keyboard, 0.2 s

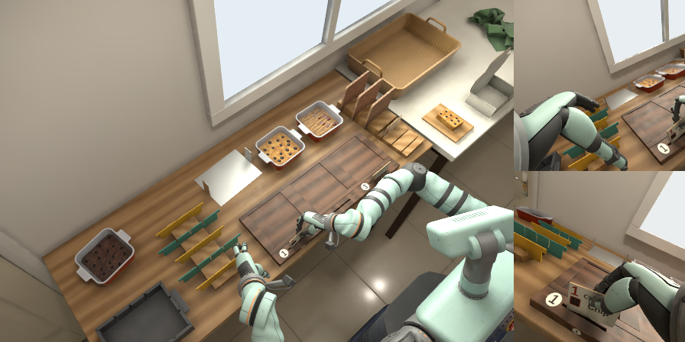R 132 1138 494, -39 91 -16, -61 -12 78, 0, tips 12 33 104, 16 43 105, 3 44 105. L -8 984 351, 25 88 41, 63 17 -75, 81, tips 13 10 103, 18 -89 104, 3 -89 105. Base. Camera 1217, 0 85 53, 100 0 0

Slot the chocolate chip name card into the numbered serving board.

R> a1 f2 s2
